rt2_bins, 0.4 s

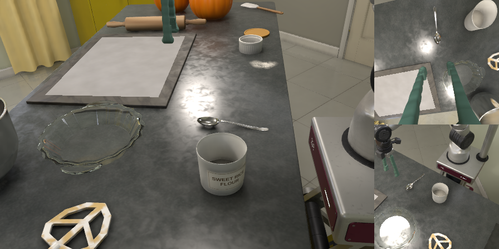R 497 -193 253, 1 0 -100, 1 100 0, 56. Camera 334 570 520, 15 -81 -57, -99 -13 -7

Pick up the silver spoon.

0 67 140 111 127 111 118 170
